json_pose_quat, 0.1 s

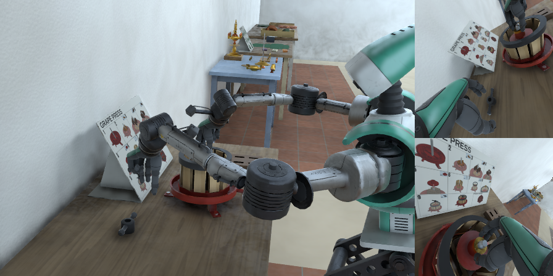R 603 -53 174, 1 -1 -100, 71 -70 1, 35, tips 15 19 124, 24 69 126, 7 69 126, -10 42 56, -22 42 51. L 615 274 182, 0 0 -100, -75 66 0, 64, tips 16 -9 124, 23 -89 126, 6 -88 125, -10 -40 65, -21 -39 59. Base. Camera 16 1242 697, 39 -87 -32, -91 -42 4
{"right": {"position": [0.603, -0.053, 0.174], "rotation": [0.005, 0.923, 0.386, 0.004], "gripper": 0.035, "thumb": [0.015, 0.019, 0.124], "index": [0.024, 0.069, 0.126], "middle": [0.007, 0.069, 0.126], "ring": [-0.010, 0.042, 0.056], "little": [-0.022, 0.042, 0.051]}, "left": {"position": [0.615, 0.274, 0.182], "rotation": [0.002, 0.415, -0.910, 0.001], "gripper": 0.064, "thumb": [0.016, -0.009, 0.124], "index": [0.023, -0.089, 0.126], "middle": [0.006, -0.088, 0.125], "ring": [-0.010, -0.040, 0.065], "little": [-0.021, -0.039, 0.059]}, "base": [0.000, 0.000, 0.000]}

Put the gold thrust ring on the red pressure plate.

{"right": {"gripper": 0.039, "thumb": [0.015, 0.017, 0.124], "index": [0.024, 0.071, 0.126], "middle": [0.007, 0.071, 0.126], "ring": [-0.010, 0.041, 0.057], "little": [-0.021, 0.042, 0.051]}, "left": {"position": [0.640, 0.268, 0.153], "rotation": [0.002, 0.534, -0.846, 0.001], "gripper": 0.055, "thumb": [0.016, -0.017, 0.124], "index": [0.023, -0.084, 0.126], "middle": [0.006, -0.083, 0.125], "ring": [-0.011, -0.040, 0.065], "little": [-0.021, -0.040, 0.060]}}
